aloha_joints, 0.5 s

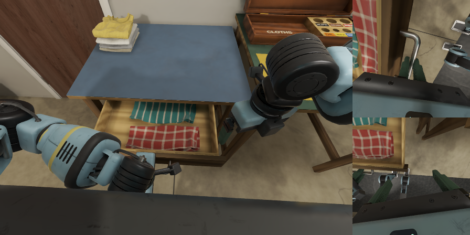R joints 115 44 -80 130 90 -97 68, 387 -161 880, -1 0 -100, 30 -95 0, 108. L joints 97 29 -105 137 40 -95 22, 318 93 716, 29 0 -96, -96 0 -29, 12. Torso joints 343. Base. Head 3 57. Camera 204 4 1230, 54 3 -84, 5 -100 0
[1.696, 0.501, -1.841, 2.395, 0.701, -1.652, 0.381, 0.11, 2.002, 0.767, -1.396, 2.261, 1.573, -1.701, 1.185, 0.98, 0.343, 0.000, 0.000, 0.000, 0.051, 0.999]

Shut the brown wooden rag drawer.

[1.737, 0.530, -1.793, 2.282, 0.756, -1.564, 0.257, 0.00, 2.002, 0.767, -1.396, 2.258, 1.572, -1.700, 1.182, 0.98, 0.343, 0.000, 0.000, 0.000, 0.051, 0.999]
